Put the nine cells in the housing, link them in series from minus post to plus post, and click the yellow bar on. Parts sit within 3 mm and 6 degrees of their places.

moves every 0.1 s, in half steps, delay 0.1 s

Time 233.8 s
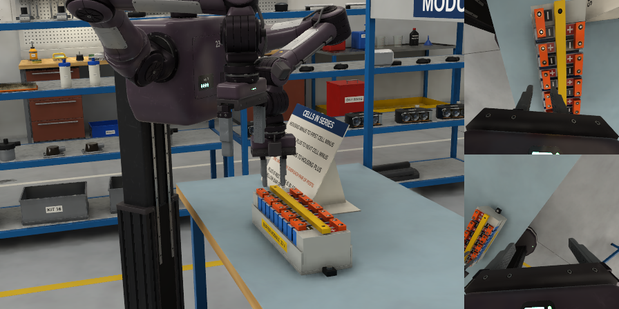C514 R501575545500600500448500414110e430499564 L512618641500600500600499498052e562522690

L414446508500532500540e456442458
L424452509500530500540e460456464
L442464507500522502536e473476475
L460476504500514502500
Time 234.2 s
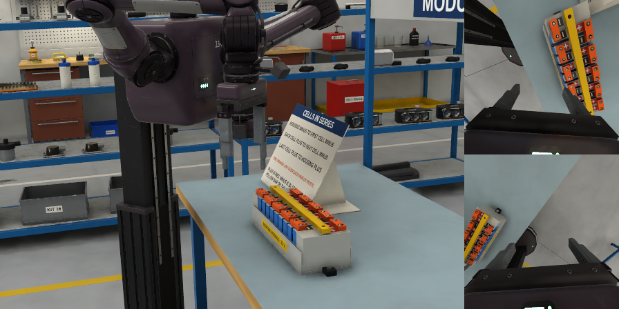C514 R501575545500600500448500414110e430499564 L499609642501600499598499479102e554512682

L478486503500508500500
L492494502500504500500
hold
hold
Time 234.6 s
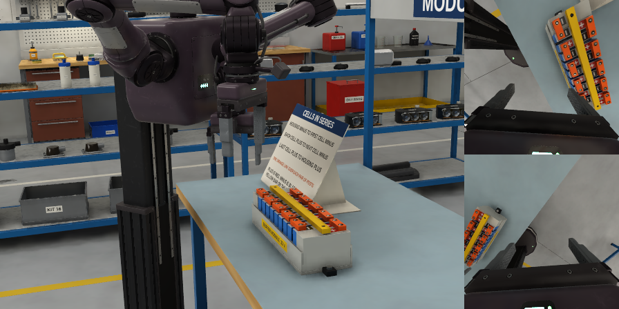C514 R501575545500600500448500414110e430499564 L496608642500600500597500475110e552511681

L498498504
hold
hold
hold
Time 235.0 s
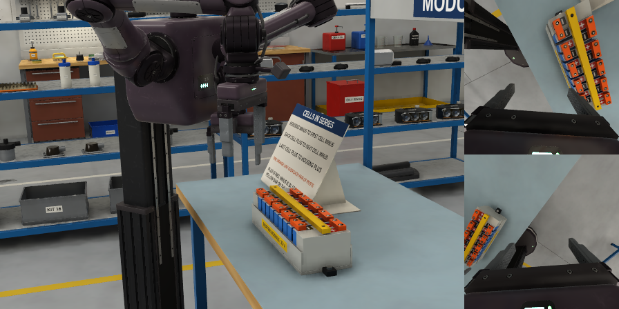C514 R501575545500600500448500414110e430499564 L496608642500600500597500475110e552511681

hold
hold
hold
hold
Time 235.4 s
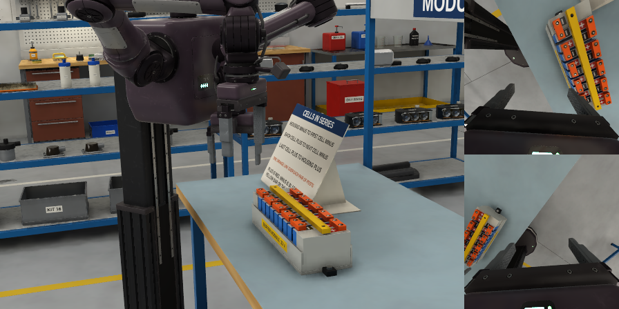C514 R501575545500600500448500414110e430499564 L496608642500600500597500475110e552511681

done
